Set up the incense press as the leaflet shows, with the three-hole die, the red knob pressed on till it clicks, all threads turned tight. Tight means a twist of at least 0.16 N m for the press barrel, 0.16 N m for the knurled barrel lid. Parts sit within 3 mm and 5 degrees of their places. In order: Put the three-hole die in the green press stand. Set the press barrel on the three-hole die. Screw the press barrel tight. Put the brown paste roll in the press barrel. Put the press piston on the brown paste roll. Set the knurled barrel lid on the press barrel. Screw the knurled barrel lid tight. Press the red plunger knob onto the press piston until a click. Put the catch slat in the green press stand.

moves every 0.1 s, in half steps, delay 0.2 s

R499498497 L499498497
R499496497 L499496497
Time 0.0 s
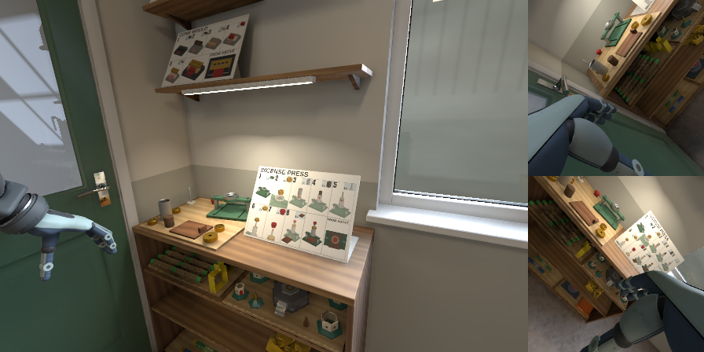C515 R412563349500600499555501583081t513490603i518589604m503590605r489590602e375546275 L308579416500600500446500416080t513510603i518411604m503411605r489410602e293549336

R498490499e501492503 L498490499e501492503
R498482499e502480501 L498482499e501482503
R499472497e503470499 L499472497e502472501
R499462497e502464501 L501462498e502464501
R499454497e500458504 L499454497e499458502
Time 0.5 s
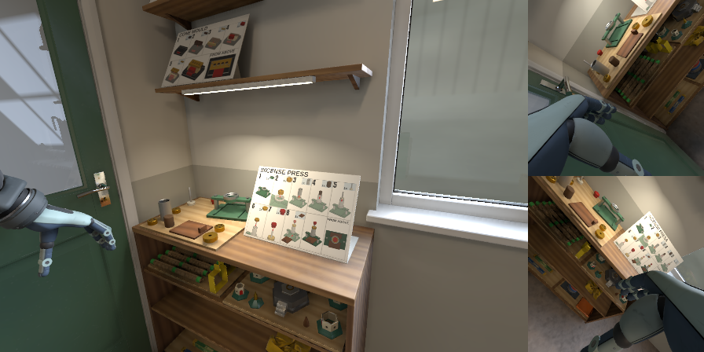C515 R412561349500600499555501583081t513490603i518589604m503590605r489590602e375544275 L308576416500600500446500416080t513510603i518411604m503411605r489410602e293547336

R499448497e494456511 L498448499e494456504
R499446497e493458512 L498446499e492456505
R498450499e494458511 L499450497e494456504
R500458500e501458503 L499458497e502458501
R501456498e501458503 L501456498e501458503
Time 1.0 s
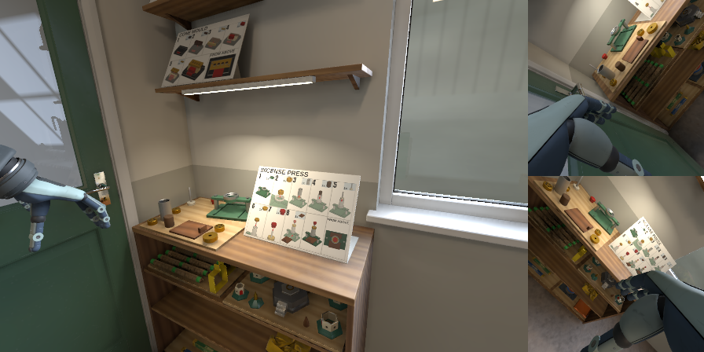C515 R412548349500600499555501583081t513490603i518589604m503590605r489590602e373533276 L308564416500600500446500416080t513510603i518411604m503411605r489410602e292536336

R499458497e502458501 L501458498e501458503
R499458497e501460503 L499458497e499460502
R499458497e502460501 L498458499e501460503
R499456497e500458504 L498456499e499458502
R498458499e502458501 L499458497e502458501
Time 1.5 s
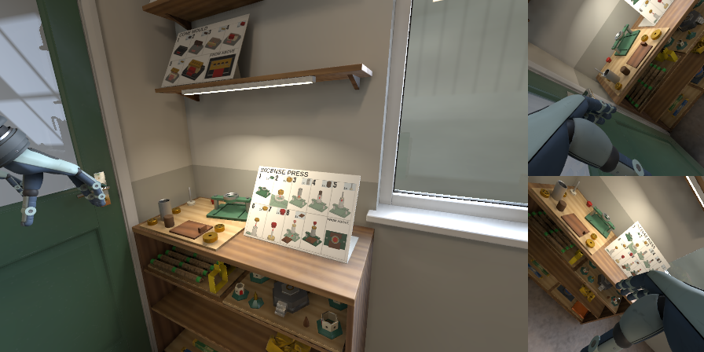C515 R412536349500600499555501583081t513490603i518589604m503590605r489590602e373519276 L308551416500600500446500416080t513510603i518411604m503411605r489410602e292522336

R498456499e501458503 L499456497e501458503
R499454497e500458504 L499454497e500458504
R499458497e502458501 L499456497e501458503
R499458497e502458501 L498458499e501458503
R499456497e501458503 L499456497e499458502
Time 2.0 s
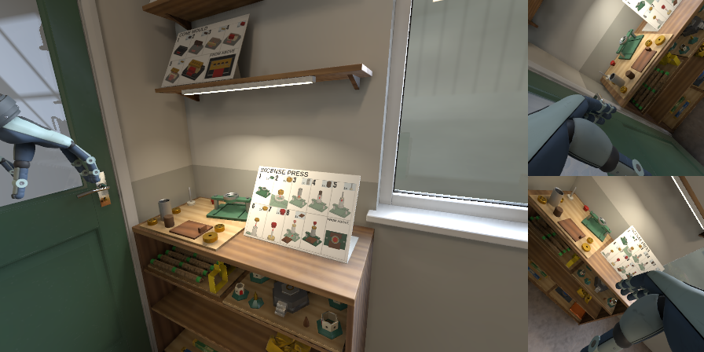C515 R412524349500600499555501583081t513490603i518589604m503590605r489590602e373508276 L308540416500600500446500416080t513510603i518411604m503411605r489410602e292511336

R499456497e500458504 L499456497e499458502
R499458497e501458503 L499458497e501458503
R499458497e502458501 L499460497e502460501
R499458497e502458501 L499458497e501458503
R499456497e500458504 L499456497e499458502
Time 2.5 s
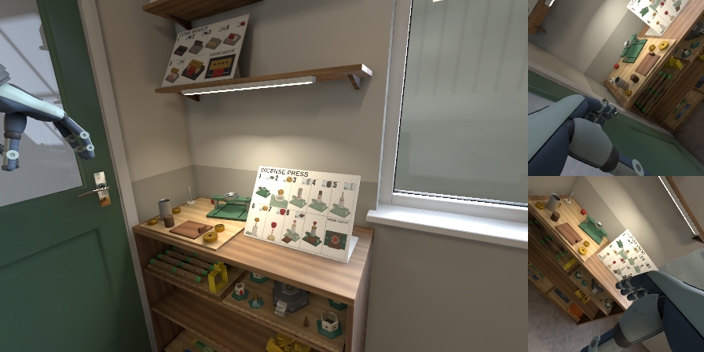C515 R412513349500600499555501583081t513490603i518589604m503590605r489590602e373497276 L308529416500600500446500416080t513510603i518411604m503411605r489410602e292499336

R498456499e500458504 L498456499e499458502
R498456499e501458503 L498456499e501458503
R499460497e504458500 L499458497e504458501
R499466497e509460493 L499466497e509460499
R499476497e512466492 L499476497e509468499
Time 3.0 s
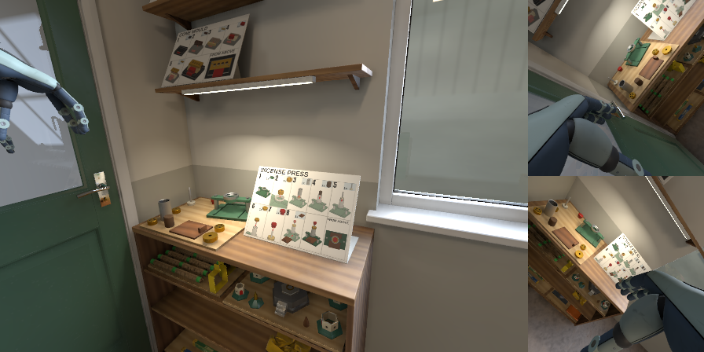C515 R412503349500600499555501583081t513490603i518589604m503590605r489590602e373487276 L308518416500600500446500416080t513510603i518411604m503411605r489410602e292490336

R497484497e508480496 L499484497e506482502
hold
hold
R498498499
B502500498
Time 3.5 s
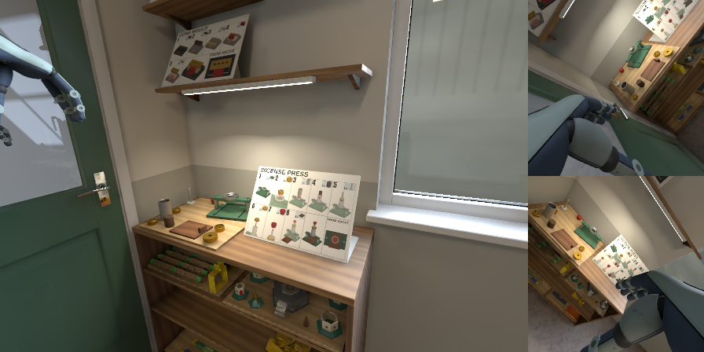C515 R412498349500600499555501583081t513490603i518589604m503590605r489590602e375480274 L308514416500600500446500416080t513510603i518411604m503411605r489410602e294483336

B506501495
B512502490
B519503485
B525503480
B531504475
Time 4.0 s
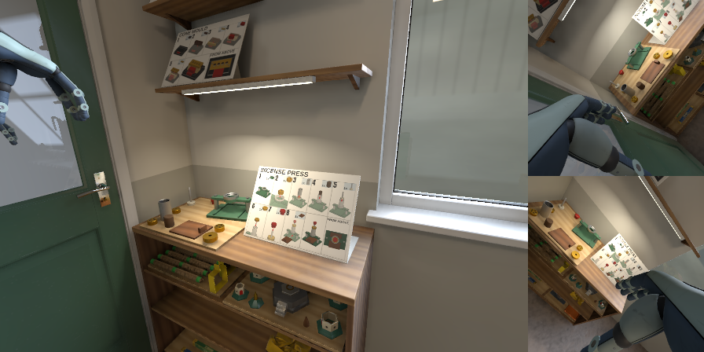C515 R415498349500600500557500582081t513490603i518589604m503590605r489590602e377481277 L314514419500600500443500418080t513510603i518411604m503411605r489410602e297484341

B536504470
B540505467
B544505464
B549505460
R499498497 B553505456
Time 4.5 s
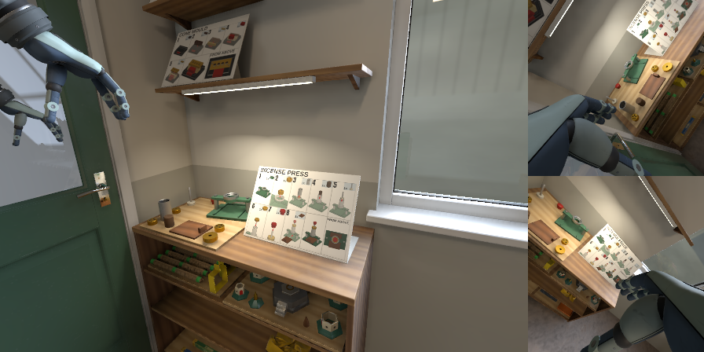C515 R432498354500600499566501575081t513490603i518589604m503590605r489590602e385481286 L339514435500600500435500424080t513510603i518411604m503411605r489410602e313484358

B556506454
B558506453
B560506451
B560506450
B562507449
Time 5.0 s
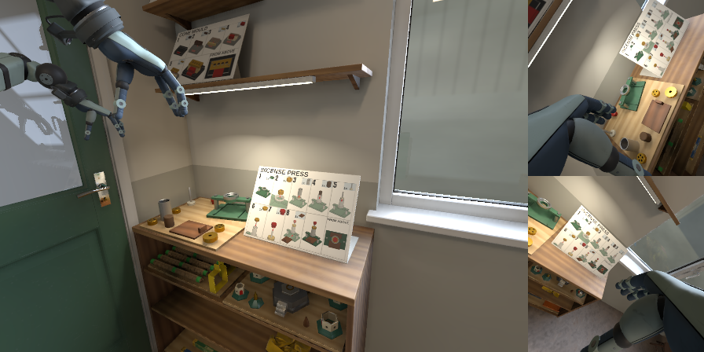C515 R455498358500600499577501564081t513490603i518589604m503590605r489590602e397481296 L375514451500600500424500435080t513510603i518411604m503411605r489410602e335484377

B562507449
B561506450
B560506451
B559506452
B556506454
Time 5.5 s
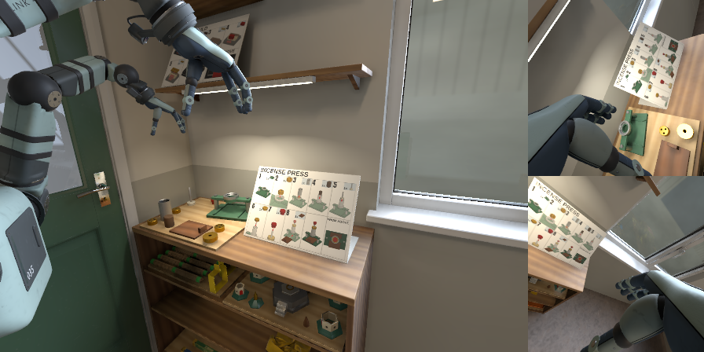C515 R486498356499600499588501547081t513490603i518589604m503590605r489590602e418480308 L427514464500600500412500452080t513510603i518411604m503411605r489410602e376483400

B552505457
B549505459
B545505462
B541505466
B536505471
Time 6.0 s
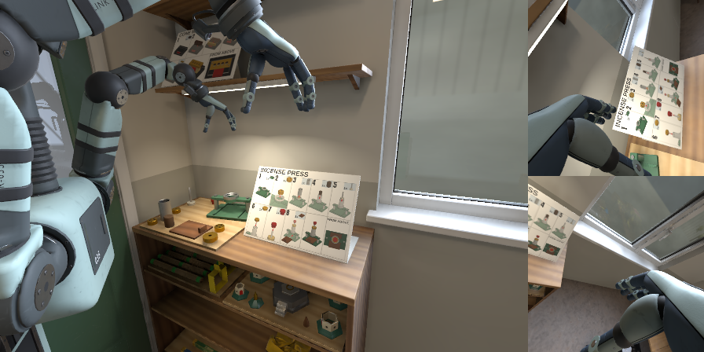C515 R510498349499600500595501532081t513490603i518589604m503590605r489590602e435480313 L468514465500600500406500467080t513510603i518411604m503411605r489410602e408483411

B531504475
B526503479
B520502484
B513502489
B507501494
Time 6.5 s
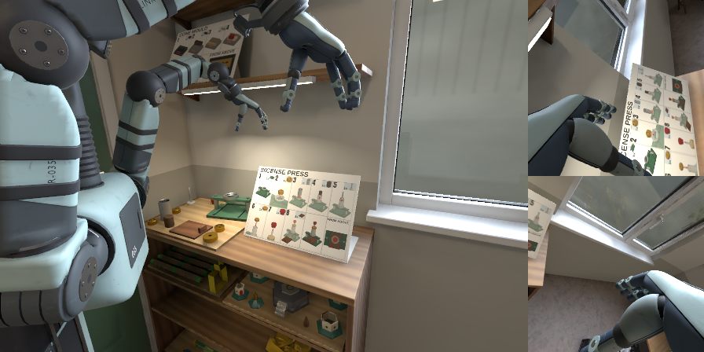C515 R523498345499600500597501524081t513490603i518589604m503590605r489590602e445480315 L492514464500600500403500475080t513510603i518411604m503411605r489410602e426483415

hold
hold
hold
hold
hold
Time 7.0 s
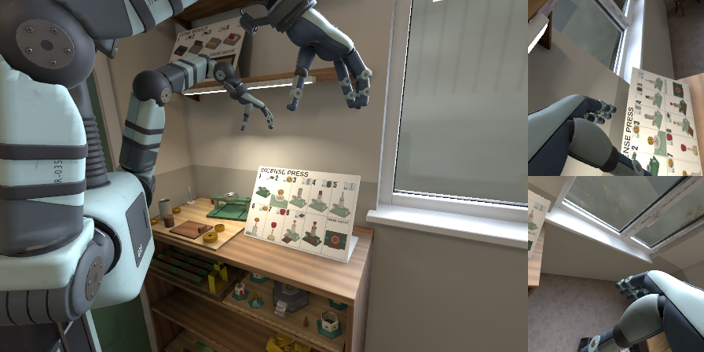C515 R523498344499600500597501523081t513490603i518589604m503590605r489590602e446480315 L494514463500600500403500476080t513510603i518411604m503411605r489410602e429483415

hold
Li501500500r500506501
Lm501500500r500528499
Li502500500r501552479
Lm502500500r502547457
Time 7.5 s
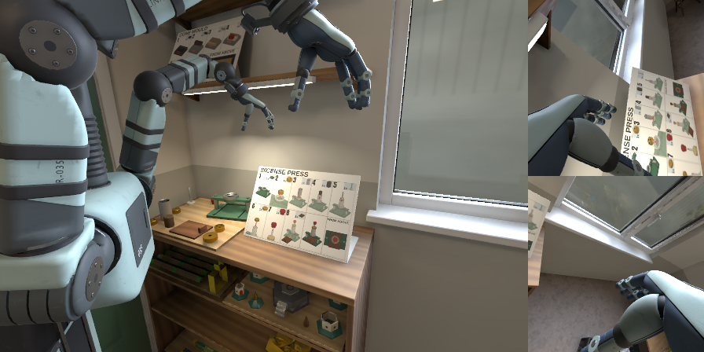C515 R524498344499600500597501523081t513490603i518589604m503590605r489590602e446480315 L494514464500600500403500476080t513510603i518411604m504411605r489420603e429483416

Lr500526460
Lr500504476
Lr501500492
Lr501500495
L493496502500502500500t500497501i500506501m500503500
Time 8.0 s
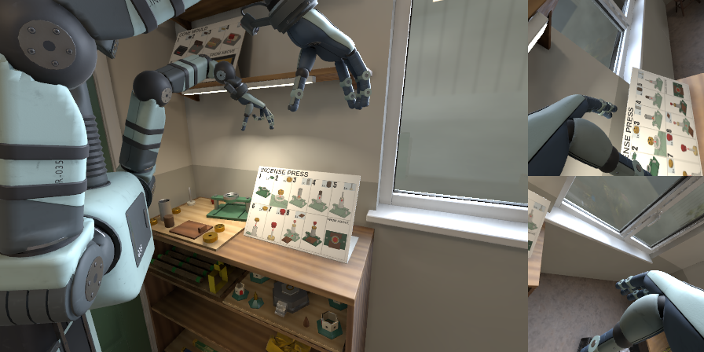C515 R524498344499600500597501523081t513490603i518589604m503590605r489590602e446480315 L494514464500600500403500476080t513511603i520411604m505411605r491466558e429483416

L485494505500504500500t500494501i500508501m500507500
L472510511500512500500t500491501m500509500e480492508
L456546520500522500500t500496500i500505500m500505500e473488505
L445578527500532500500t500495500m500504500e470488512
L443598528500542500500t500490501i500505500m500505500e486494527
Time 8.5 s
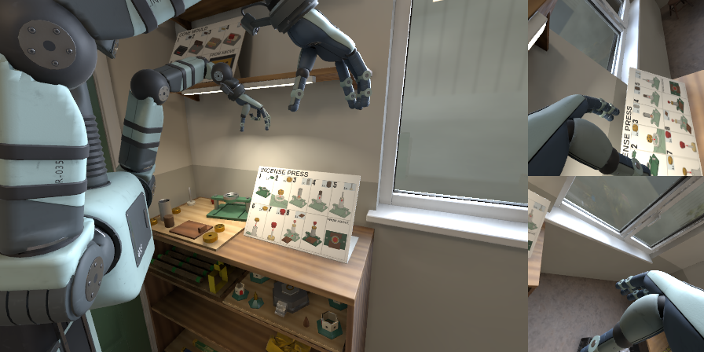C515 R524498344499600500597501523081t513490603i518589604m503590605r489590602e446480315 L489518466500600500401500485071t513503604i520420605m505419605r492466555e425482417

L445606529501548498500t500499500i500501500m500501500e493496548
L446606529500552500500t500501500i500499500m500501500e496500567
L447604527500556500500
L448602525502558501500t500501500e506512588
L449602524502558501500e507518590
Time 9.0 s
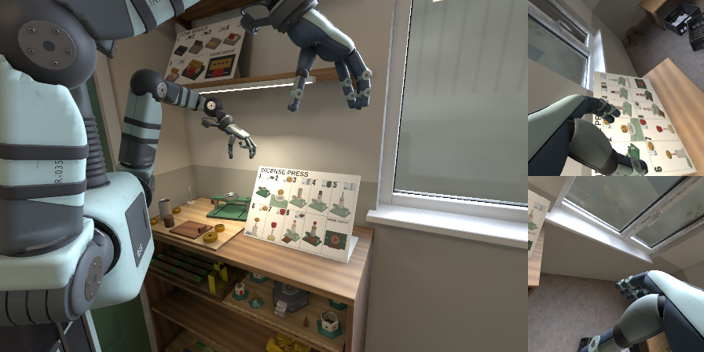C515 R524498344499600500597501523081t513490603i518589604m503590605r489590602e446481315 L475545473500600499404500529066t513500605i520422605m505422605r492466555e423481431

L447602523500558500500e505526596
L449604524500558500500e513536592
L450604524503556499500e521544587
L450604524503554499500e522548579
L449606524502550501500
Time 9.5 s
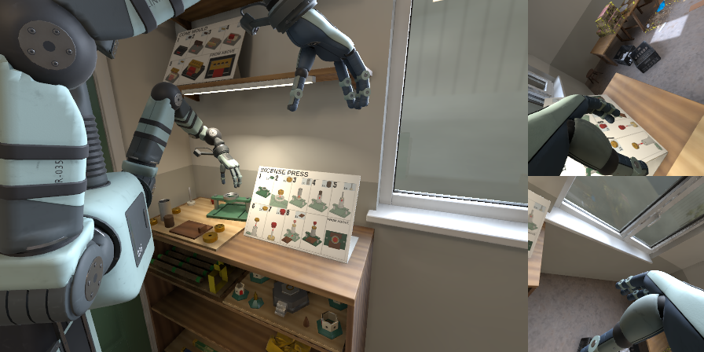C515 R524498344499600500597501523081t513490603i518589604m503590605r489590602e446481315 L461573480500600500432500573066t513500605i520421605m505422605r492466555e425489455

L452602521500542500500
L459590519500532500500
L469568514502524501500
L481544506502514501500
L489524500503508499500
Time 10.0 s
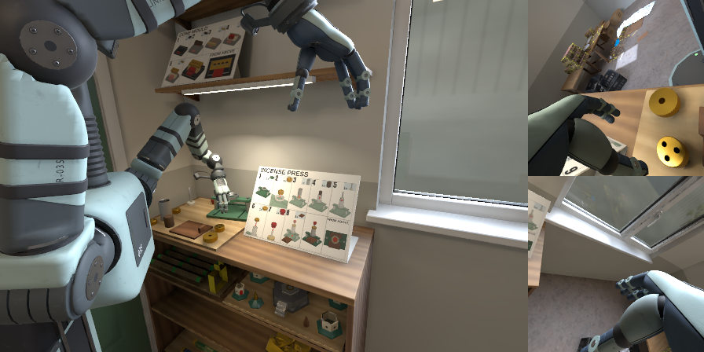C515 R524498344499600500597501523081t513490603i518589604m503590605r489590602e446480315 L450599486500600499461501592066t513500605i520421605m505422605r492466555e433504470

hold
L496500499500500500500
hold
hold
hold
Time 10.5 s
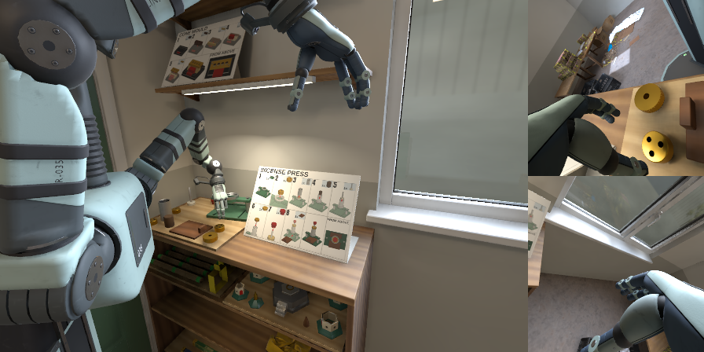C515 R524498344499600500597501523081t513490603i518589604m503590605r489590602e446480315 L449602486500600500464500593066t513500605i520421605m505422605r492466555e434506472

hold
L500496494
hold
hold
hold
L492512504t500498500i500503500m500503500
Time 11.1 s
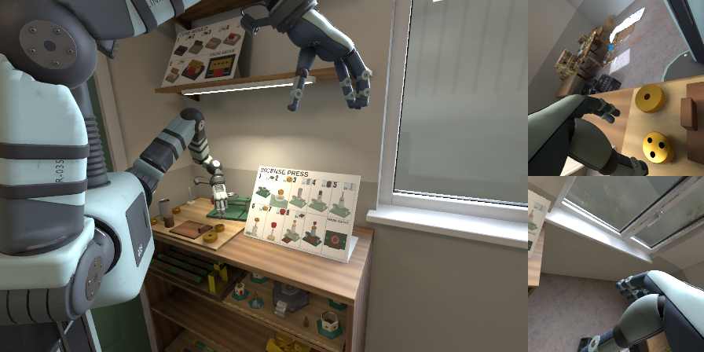C515 R524498344499600500597501523081t513490603i518589604m503590605r489590602e446480315 L449602486500600500464500593066t513500605i520421605m505422605r492466555e435506471

L486526508t500496500i500505500m500505500
L486540508m500505500
L490546505t500496500i500505500m500505500
L493546502t500496500i500505500m500505500
L498540499i500505500m500505500
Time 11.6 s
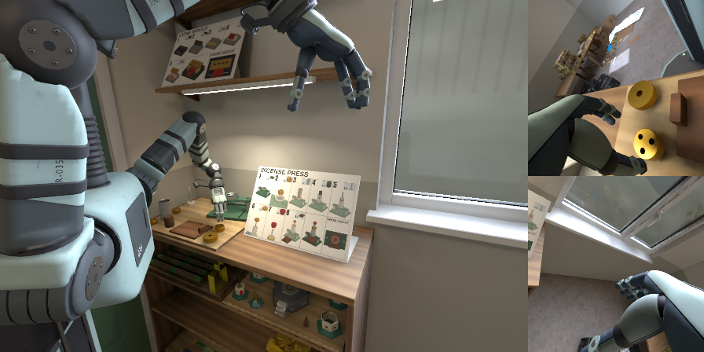C515 R524498344499600500597501523081t513490603i518589604m503590605r489590602e446480315 L447608488500600500464500593058t513497605i520426605m505427605r492466555e436511475

L499530497t500496500i500505500m500505500
L499518497t500496500i500505500m500505500
Lt500496500i500505500m500505500
Lt500496500i500505500m500505500
Lt500496500i500505500m500501500
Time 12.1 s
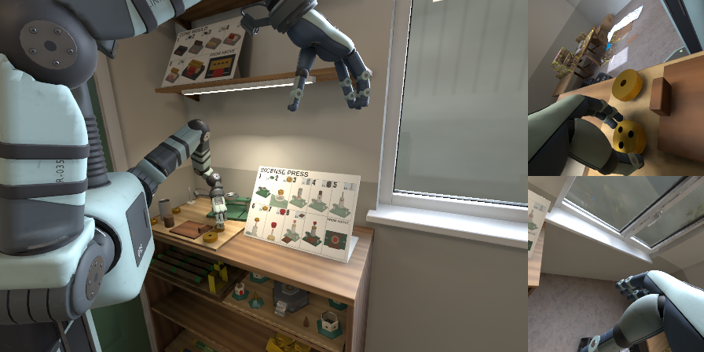C515 R524498344499600500597501523081t513490603i518589604m503590605r489590602e446480315 L446617488500600500464500593046t513492605i520433605m505433605r492466555e437516478

Lt500496500i500505500m500499500
Lt500499500i501500500
Lt500495499i500503499m500504499
Lt501489498i499506498m500507498r500500498
Lt501484497i499509498m500509498
Lr500500497
Lt501484497i499509498m500508498
Lr500500498
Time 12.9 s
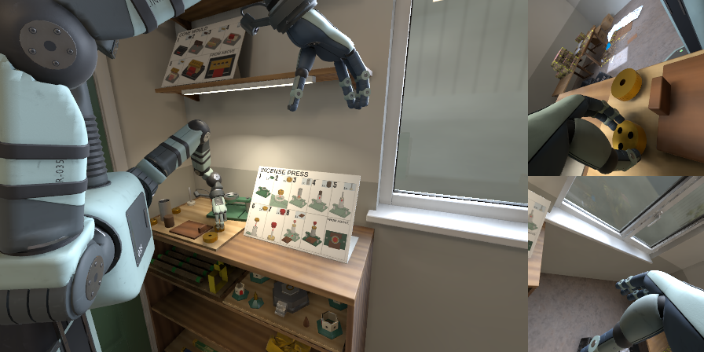C515 R524498344499600500597501523081t513490603i518589604m503590605r489590602e446480315 L446617488500600500464500593036t513486604i520438605m505438605r492466553e437516478

Li499509499r500500498
Lr500500498
L499486497
L498472499r500500498
L500448506500498500500
L501424520500494500500
L506408543500492500500r500499499
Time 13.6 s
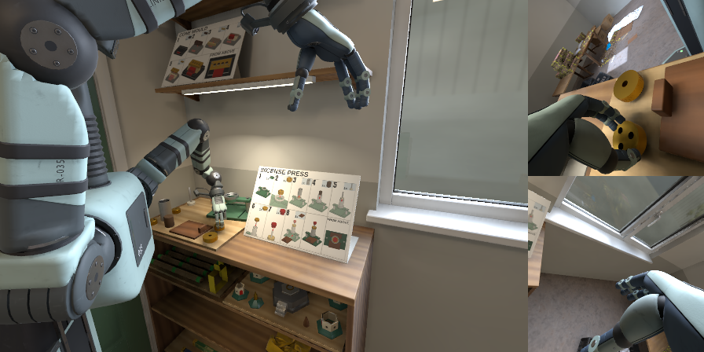C515 R524498344499600500597501523081t513490603i518589604m503590605r489590602e446480315 L446613488500600500464500593035t513486604i521439605m506438605r492466549e436513476

L510406566500488500500e418470519
L514414584500486500500e404496539
L517428598500486500500e403532554
L520450606502488501500r500499499e414568566
L522470608502488501500e434594563
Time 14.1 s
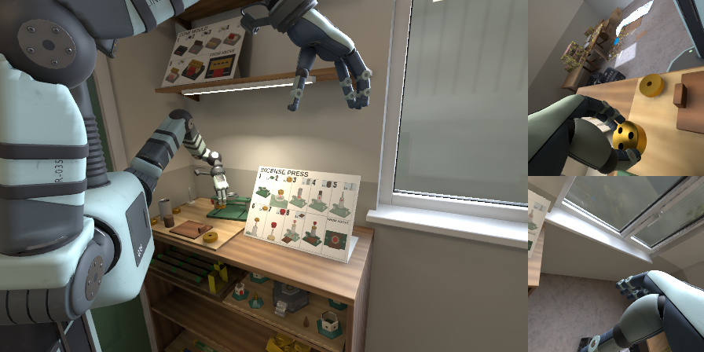C515 R524498344499600500597501523081t513490603i518589604m503590605r489590602e446480315 L449591505500600500455500589035t513486604i521439606m506438605r492465548e415509483

L518492594502488501500e468598552
L513508573503490499500e496580533
L507518543e509550516
L503518516e508524507
L499510502
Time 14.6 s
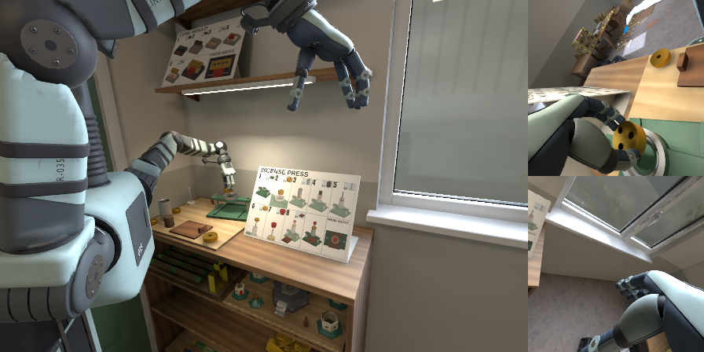C515 R524498345499600499597501523081t513490603i518589604m503590605r489590602e446480315 L454587528500600500447500585035t513486604i521439606m506438605r492464547e406528494

L499502497500500500500
hold
hold
hold
L500500494
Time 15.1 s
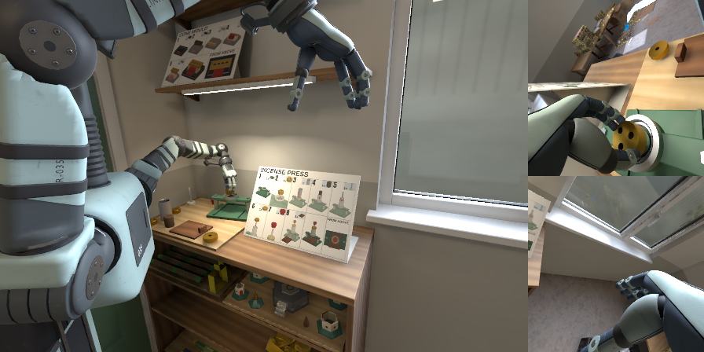C515 R524498344499600500597501523081t513490603i518589604m503590605r489590602e446481315 L454590531500600500446500584035t513486604i521439606m506438605r492464547e407531495

L503502491
L503504491
L502506494
L500506496
L499508497
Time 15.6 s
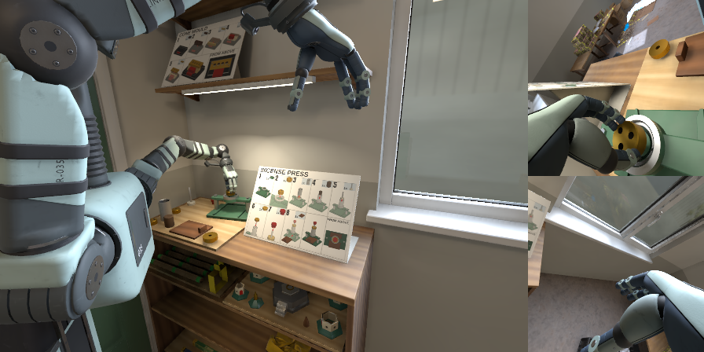C515 R524498344499600500597501523081t513490603i518589604m503590605r489590602e446481315 L455592530500600500446500584035t513486604i521439606m506438605r492464547e408531495

L497508497
L497508497
L497508497
L497508497
hold
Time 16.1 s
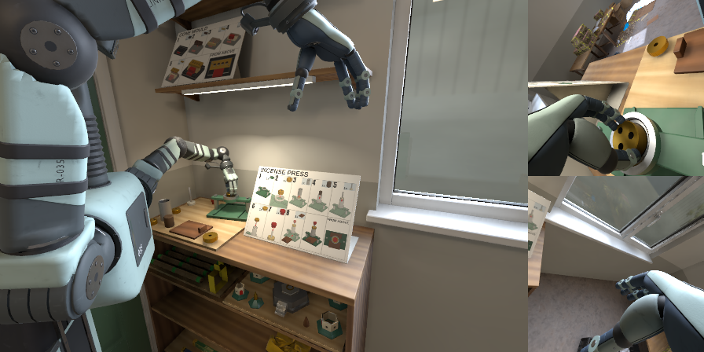C515 R524498344499600500597501523081t513490603i518589604m503590605r489590602e446481315 L455595530500600500446500584035t513486604i521439606m506438605r492464547e408533495

L497496497
hold
hold
L500496496
hold
